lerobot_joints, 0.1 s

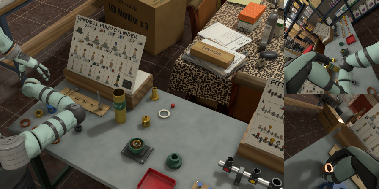R joints 88 28 -72 101 76 -107 121, 528 38 27, 0 0 -100, 100 5 0, 20, tips 13 22 104, 20 54 105, 5 55 105. L joints 142 32 -61 88 135 -92 66, 341 -150 403, 0 0 -100, -50 87 0, 81, tips 13 10 103, 18 -89 104, 3 -90 105. Torso joints 166. Base. Camera -252 -999 1214, 62 38 -69, 51 -86 -1
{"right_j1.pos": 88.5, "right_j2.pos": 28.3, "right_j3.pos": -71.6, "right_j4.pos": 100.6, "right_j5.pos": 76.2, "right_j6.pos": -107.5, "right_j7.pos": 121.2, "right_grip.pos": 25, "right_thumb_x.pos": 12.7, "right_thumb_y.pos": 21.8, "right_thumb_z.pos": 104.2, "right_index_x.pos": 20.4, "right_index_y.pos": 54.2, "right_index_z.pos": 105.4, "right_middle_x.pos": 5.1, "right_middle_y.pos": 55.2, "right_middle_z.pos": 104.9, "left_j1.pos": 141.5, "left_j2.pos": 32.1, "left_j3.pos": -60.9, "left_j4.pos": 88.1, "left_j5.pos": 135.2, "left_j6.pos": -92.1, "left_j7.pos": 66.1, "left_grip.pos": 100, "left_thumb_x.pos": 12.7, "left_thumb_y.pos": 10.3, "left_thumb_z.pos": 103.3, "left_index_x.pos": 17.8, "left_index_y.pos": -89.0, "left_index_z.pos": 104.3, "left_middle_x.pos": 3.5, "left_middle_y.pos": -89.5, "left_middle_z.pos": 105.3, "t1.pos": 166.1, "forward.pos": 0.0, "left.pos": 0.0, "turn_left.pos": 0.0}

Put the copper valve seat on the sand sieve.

{"right_j1.pos": 90.0, "right_j2.pos": 31.6, "right_j3.pos": -69.8, "right_j4.pos": 103.8, "right_j5.pos": 79.9, "right_j6.pos": -108.9, "right_j7.pos": 120.6, "right_grip.pos": 7, "right_thumb_x.pos": 13.7, "right_thumb_y.pos": 29.3, "right_thumb_z.pos": 102.7, "right_index_x.pos": 19.4, "right_index_y.pos": 49.2, "right_index_z.pos": 104.4, "right_middle_x.pos": 5.1, "right_middle_y.pos": 52.9, "right_middle_z.pos": 103.9, "left_j1.pos": 141.5, "left_j2.pos": 32.0, "left_j3.pos": -60.9, "left_j4.pos": 88.0, "left_j5.pos": 135.2, "left_j6.pos": -92.1, "left_j7.pos": 66.1, "left_grip.pos": 100, "left_thumb_x.pos": 12.7, "left_thumb_y.pos": 10.3, "left_thumb_z.pos": 103.3, "left_index_x.pos": 17.8, "left_index_y.pos": -89.0, "left_index_z.pos": 104.3, "left_middle_x.pos": 3.5, "left_middle_y.pos": -89.5, "left_middle_z.pos": 105.3, "t1.pos": 166.2, "forward.pos": 0.0, "left.pos": 0.0, "turn_left.pos": 0.0}
